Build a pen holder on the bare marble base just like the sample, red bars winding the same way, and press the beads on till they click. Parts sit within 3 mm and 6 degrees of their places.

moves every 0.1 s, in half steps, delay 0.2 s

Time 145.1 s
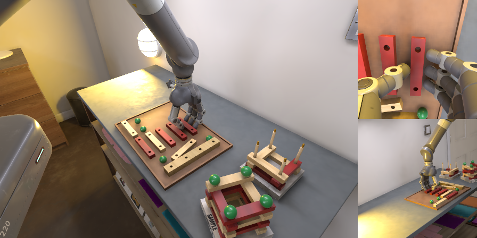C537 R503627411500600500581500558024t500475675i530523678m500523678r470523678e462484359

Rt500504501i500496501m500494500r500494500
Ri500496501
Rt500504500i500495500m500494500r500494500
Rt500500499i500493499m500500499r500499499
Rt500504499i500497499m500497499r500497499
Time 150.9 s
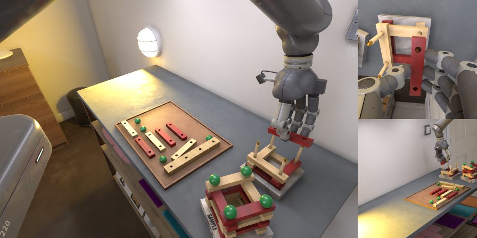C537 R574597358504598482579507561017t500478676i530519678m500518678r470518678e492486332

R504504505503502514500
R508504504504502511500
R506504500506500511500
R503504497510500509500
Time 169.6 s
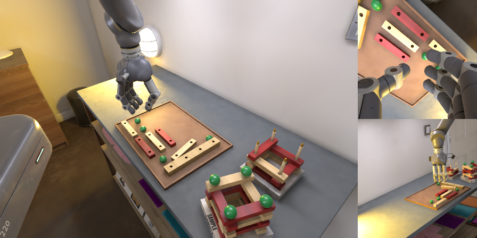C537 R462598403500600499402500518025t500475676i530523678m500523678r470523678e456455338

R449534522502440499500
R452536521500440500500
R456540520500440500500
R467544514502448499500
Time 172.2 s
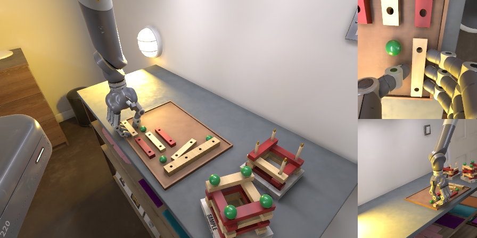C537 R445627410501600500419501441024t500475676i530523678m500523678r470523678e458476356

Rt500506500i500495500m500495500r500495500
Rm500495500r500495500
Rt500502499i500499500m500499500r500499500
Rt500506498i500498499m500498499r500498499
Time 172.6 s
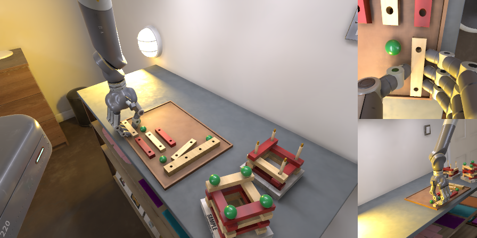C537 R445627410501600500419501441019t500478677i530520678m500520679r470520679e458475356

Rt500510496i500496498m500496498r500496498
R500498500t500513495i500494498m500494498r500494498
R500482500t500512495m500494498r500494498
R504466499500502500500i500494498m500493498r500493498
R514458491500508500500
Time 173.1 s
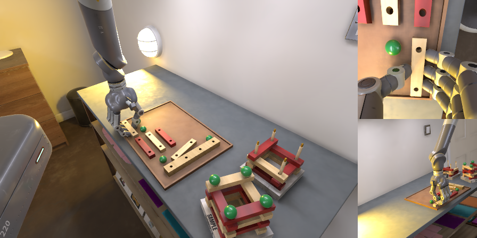C537 R445626410501600500419501441018t500479676i530520678m500520678r470520678e458474355

R530456483502516499500i500493498
R555456470501524497500
R576456458501530497500
R589460452501534497500
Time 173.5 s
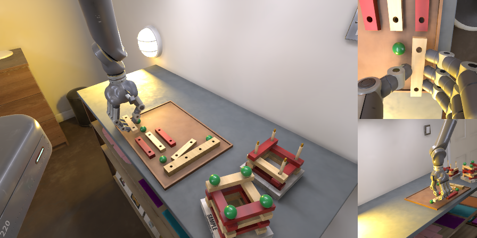C537 R450617408501600501414502449017t500479676i530520678m500520678r470520678e460466348

R591464451501534497500
R589468452501532496500
R591470451499534496500
R593472450499534496500e510478463
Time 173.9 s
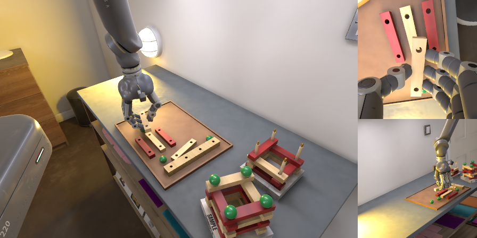C537 R470608397504600502404504472017t500479676i530520678m500520678r470520678e464458336

R593474450501534496500
R591474451501534496500
R591476451499534496500
R595478452498534494500
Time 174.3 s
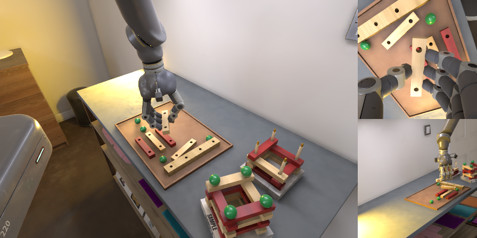C537 R490602386507600501400507498017t500479676i530520678m500520678r470520678e467454327

R593478452498532494500
R593478450499534496500
R593480450499534496500
R595482452498532494500
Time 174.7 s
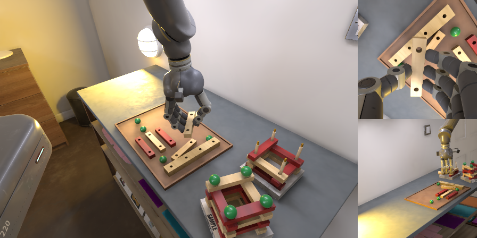C537 R511597375510599498403511523017t500479676i530520678m500520678r470520678e471453321

R593482452498532494500
R593484450499534496500
R595486450497534497500
R597490449496534495500
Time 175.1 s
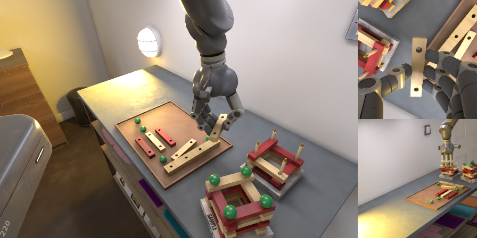C537 R531593364512599494413514547017t500479676i530520678m500520678r470520678e476455317

R593492452496534495500
R592496453497532497500
R588504454497530497500
R565514467499524496500
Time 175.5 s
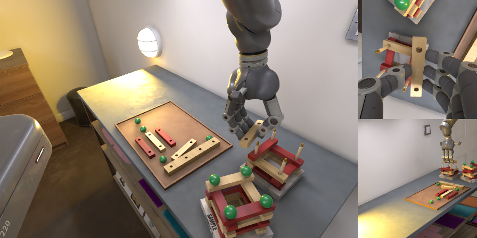C537 R552591353512599488428517568017t500479676i530520678m500520678r470520678e484461316

R538518480499516496500
R514512493
R504504499499502498500
hold
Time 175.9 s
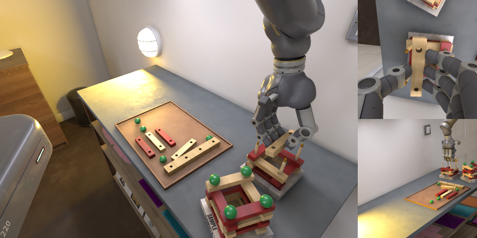C537 R565594347511598485440519578017t500479676i530520678m500520678r470520678e489467316

R499498498
hold
hold
R514500497
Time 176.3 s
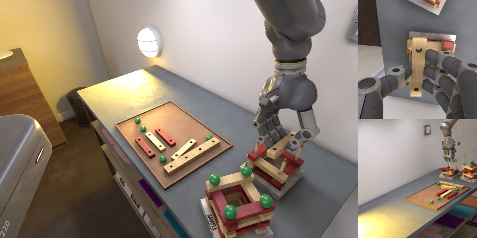C537 R565594346511598485441519578017t500479676i530520678m500520678r470520678e489467316

R528500494502498499500
R530502489
R524502489
R513504493
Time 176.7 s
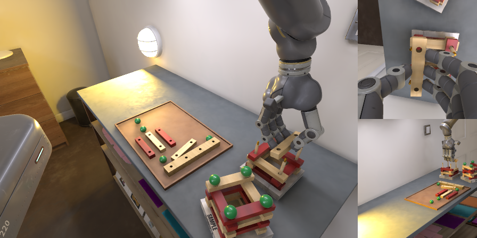C537 R569594345512598485440519578017t500479676i530520678m500520678r470520678e491469315

R505506496
R501508497
R502510499
R499512503
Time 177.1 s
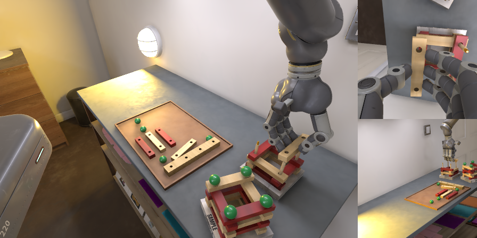C537 R571595344512598486440519578017t500479676i530520678m500520678r470520678e492471315

R497512503
R497510503
R500510500501500502500
R504510494512500509500
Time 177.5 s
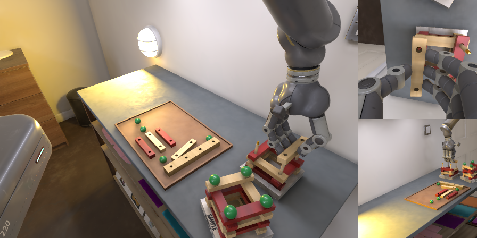C537 R571598345512598486440519578017t500479676i530520678m500520678r470520678e493472315

R509508488521500516500t500510497
R509502488517500511500
hold
hold
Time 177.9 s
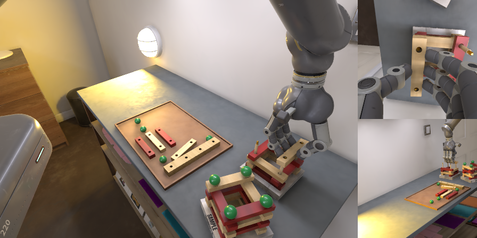C537 R572600343504600494439507579017t500479676i530520678m500520678r470519678e497474308

hold
R501500497
hold
R500504500503500503500
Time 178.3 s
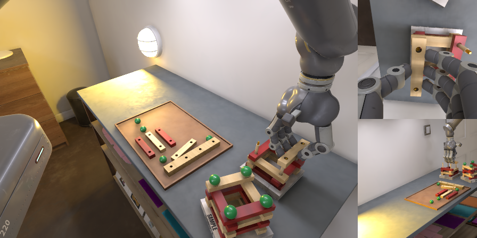C537 R572599343504600496439506579017t500479676i530520678m500519678r470519678e497474308

R499512498510500509500
R502522495512500511500
R501534497
R500540500
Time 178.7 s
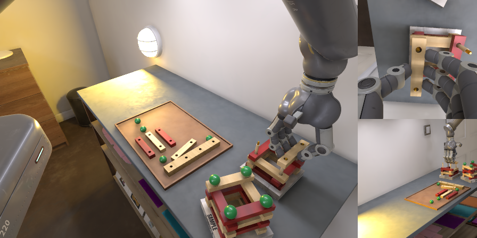C537 R572601343500600500439500579017t500479676i530520678m500519678r470519678e500477304

R497538503497500499500
R500528500
hold
hold
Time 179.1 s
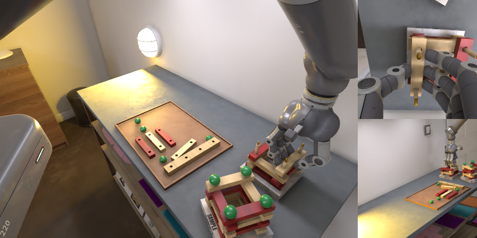C537 R572609343499600501439498579017t500479676i530520678m500519678r470519678e503482305

R499500498
hold
hold
Rt500509497i500495498m500495498r500495498
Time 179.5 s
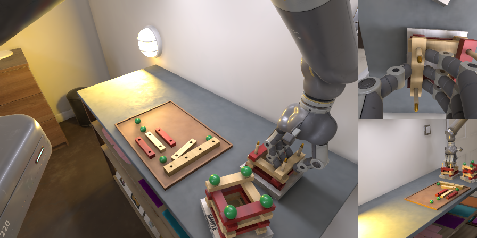C537 R572610343499600501439499579018t500479676i530520678m500519678r470519678e503482305

Rt500503499i500498499m500498499r500498499
Rt500499500i500501500m500501500r500501500
Rt500498500i500502500m500502500r500502500
Rt500497500i500503500m500503500r500503500
hold
Ri500501500
hold
R500498500
R500484500
R500466500
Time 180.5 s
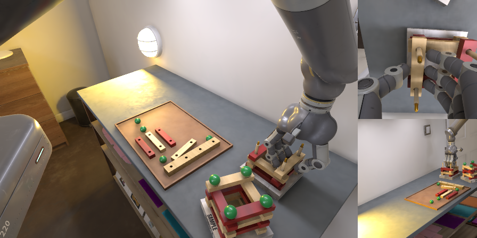C537 R572610343499600501439499579025t500475676i530523678m500523678r470523678e503482305

R498444501500502500500
R494430502500506500500
R482438510500516500500
R463458522501524502500e466460518
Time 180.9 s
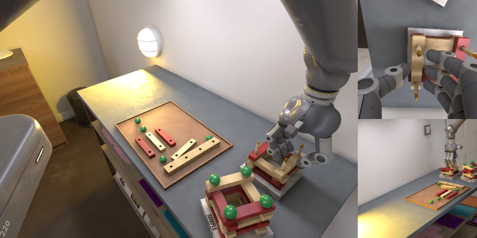C537 R572601343499600501440499580025t500475676i530523678m500523678r470523678e499475304

R439478538500532500500e460458531
R420490549498540501500
R410502553498544501500
R409510553500544500500
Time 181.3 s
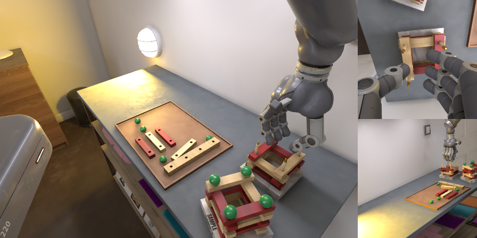C537 R562593349500600501458499591025t500475676i530523678m500523678r470523678e490466310

R407516556500544500500
R407518556499546503500
R409520553499546503500
R410524553500546500500
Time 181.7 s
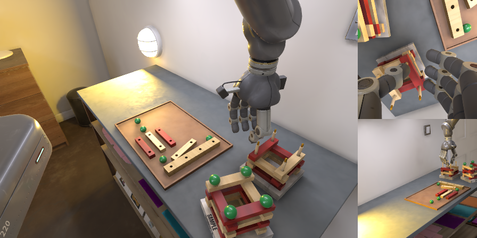C537 R541595362500600501491499600025t500475676i530523678m500523678r470523678e480460319

R410524553500544500500
R410526553500544500500
R410528553500546500500
R409530553498546501500
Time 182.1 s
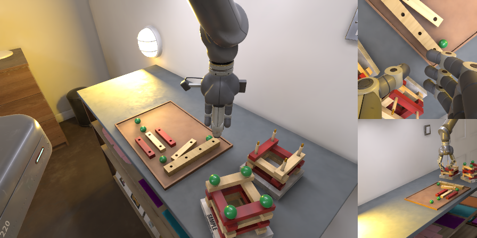C537 R521601373500600501526499597025t500475676i530523678m500523678r470523678e471458330

R410530553499544503500
R411530555500544500500
R412530552500546500500
R414530550500544500500
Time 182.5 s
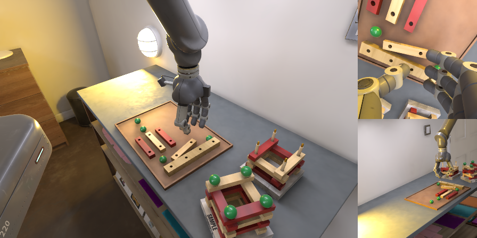C537 R502608385500600500558500582025t500475676i530523678m500523678r470523678e459460342

R431526539500534500500
R452518527502524499500
R476510515502514499500
hold
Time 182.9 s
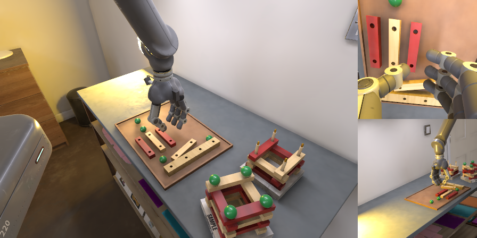C537 R485614395500600499579500561025t500475676i530523678m500523678r470523678e450464351

hold
R502498499501498502500
Re496500501
hold
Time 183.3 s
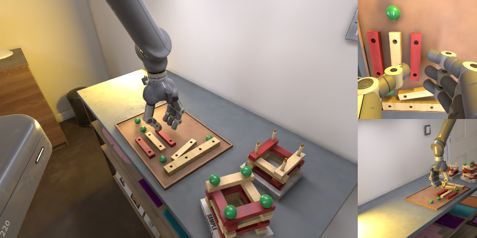C537 R483614396500600500581500558025t500475676i530523678m500523678r470523678e449464351

hold
R499518498
R499538498
R500548500
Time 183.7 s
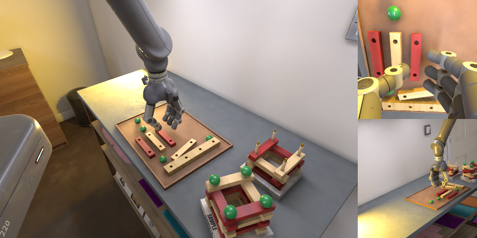C537 R483615397500600500581500559025t500475676i530523678m500523678r470523678e449465352

R501548502
R501536502
R503522501
hold
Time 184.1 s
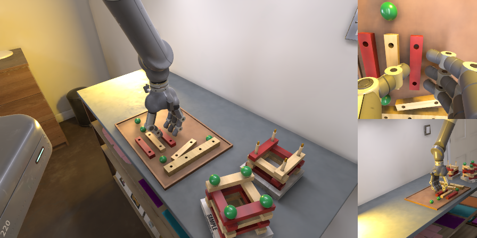C537 R483625397500600500581501559025t500475676i530523678m500523678r470523678e451472357

R500502500
hold
hold
Rt500505500i500496500m500496500r500496500
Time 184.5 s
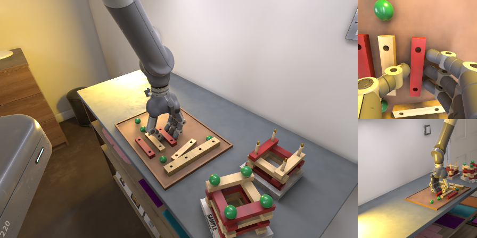C537 R483627397500600500581500559025t500475676i530523678m500523678r470523678e452473357

Rt500506500i500495500m500495500r500495500
Ri500495500m500495500r500495500
Rt500502500i500499500m500499500r500499500
Rt500506498i500498499m500498499r500498499
Rt500510496i500496498m500496498r500496498
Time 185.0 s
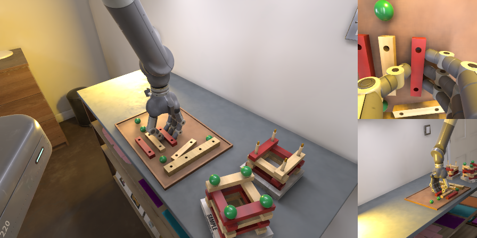C537 R483627397500600500581500559019t500478677i530520678m500520679r470520679e452473357

R500498500t500513495i500494498m500494498r500494498
R500484500m500494498r500494498
R501466497i500493498m500493498r500493498
R509450495
R519442489498500501500
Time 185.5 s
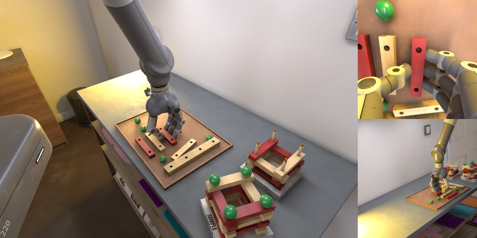C537 R483624397500600500581500559017t500479676i530520678m500520678r470520678e451470355

R541440477497500503500
R558442467496498506500
R573446460496498506500
R580452457496500506500
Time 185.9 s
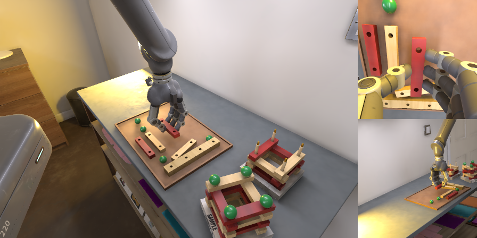C537 R489612393499600499581502559017t500479676i530520678m500519678r470519678e453462348

R583456454496500506500
R583462452
R585466451497500503500
R585468453495500504500
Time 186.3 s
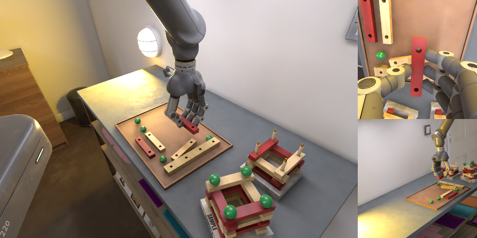C537 R507601383495600496580507559017t500479676i530520678m500519678r470519678e461460340

R589472452496500506500
R589476452496500506500
R588478450495498504500
R586480450497498503500
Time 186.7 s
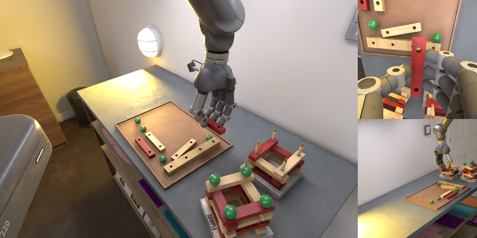C537 R526595373491599494580511559017t500479676i530520678m500519678r470519678e471462334

R586486450497500503500
R590490449497500503500
R586498450497500503500
R580506455497500503500
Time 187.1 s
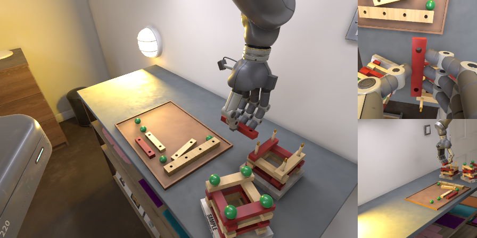C537 R545591361488599491579515559017t500479676i530520678m500519678r470519678e481469330

R558516467497500503500
R533522480
R514514493
R504504499
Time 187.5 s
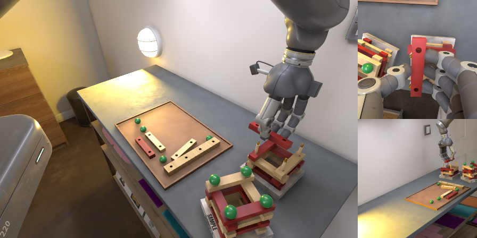C537 R560593353485598489578519559017t500479676i530520678m500519678r470519678e491478328

hold
hold
hold
R495498487500498500500
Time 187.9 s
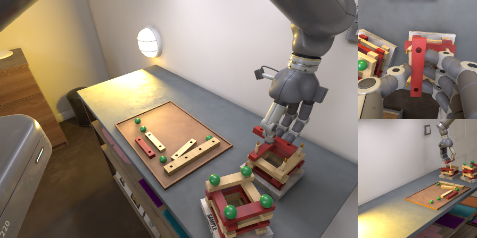C537 R561594352485598489578518559017t500479676i530520678m500519678r470519678e491479328

R493498473
R491500469
R489502476
R491504486
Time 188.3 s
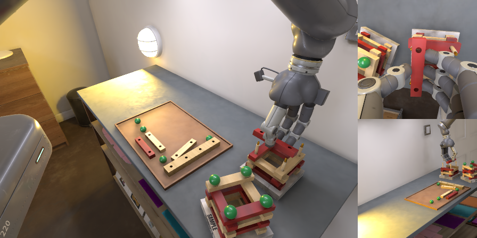C537 R560594348485598489578518560017t500479676i530520678m500519678r470519678e490476326

R495506493
R499508498
R500510500
R503510501
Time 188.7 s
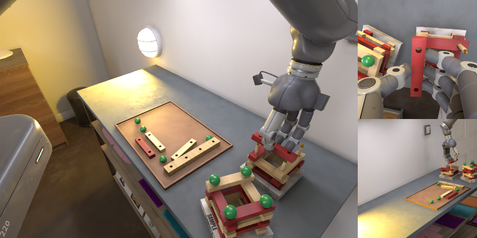C537 R559595346485598489578518560017t500479676i530520678m500519678r470519678e490475325

R503512501
R503512501
R500512500
R494510496509500488500e485474495
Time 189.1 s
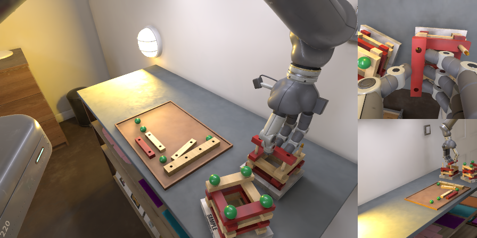C537 R559598346485598489578519560017t500479676i530520678m500519678r470519678e491477326

R490506491516500479500
R491498493512500485500
R497498497504500494500
R501502502
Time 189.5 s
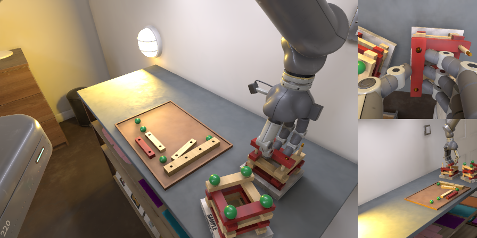C537 R558599345495600496579507561017t500479676i530520678m500519678r470519678e488470323

hold
hold
hold
R499508498506500492500
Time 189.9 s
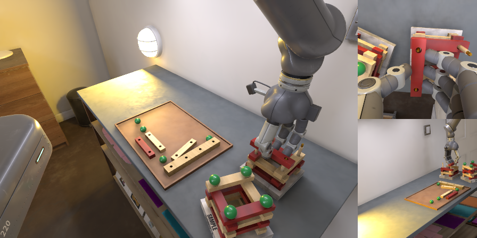C537 R558599345495600496579506561017t500479676i530520678m500519678r470519678e487470323

R497516497510500486500
R497518497509500490500
R498522501503500497500
R500524500
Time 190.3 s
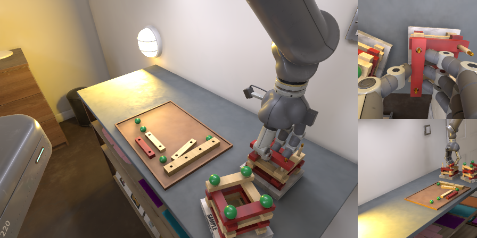C537 R558602345502600501579498561017t500479676i530520678m500519678r470519678e487468321

R500518500
hold
R500502500
hold
